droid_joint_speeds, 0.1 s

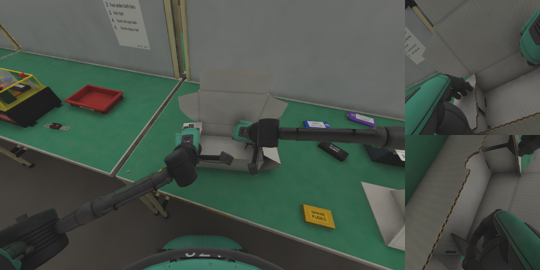R joints 85 53 -109 117 30 -58 13, 483 -181 48, 40 -53 -75, 52 80 -29, 0, tips 20 36 106, 19 51 107, 6 45 63, -10 43 56, -22 42 51. L joints 26 29 -60 125 -16 -82 70, 431 22 79, 32 -8 -94, -95 -6 -32, 91, tips 15 6 124, 21 -100 125, 3 -100 125, -13 -99 122, -28 -98 106. Torso joints 280. Base. Head 0 46. Camera 113 1 529, 63 0 -77, 0 -100 0

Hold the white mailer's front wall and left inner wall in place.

[0.00, 0.00, 0.00, 0.00, 0.00, 0.00, 0.00, 1.00, 0.000, 0.000, 0.000, 0.000, 0.000, 0.000, 0.000, 0.000, 0.000, 0.000, 0.000, 0.000, 0.000, 0.000, 0.000, 0.00, -0.03, 0.03, -0.04, 0.08, -0.01, -0.01, 0.20, 0.000, 0.000, 0.000, 0.000, 0.000, 0.000, 0.000, 0.000, 0.000, 0.000, 0.000, 0.000, 0.000, 0.000, 0.000, -0.001, 0.000, 0.000, 0.00, 0.00, 0.00]
